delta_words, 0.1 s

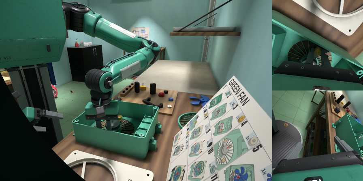R -360 361 541, 53 57 63, 79 -61 -11, 110. L -121 362 473, 0 100 0, -100 0 0, 22. Base. Camera 1153, 0 37 93, 100 1 0

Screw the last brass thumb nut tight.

R right 0 L near 1 tipaway 0 open 11 B500500500
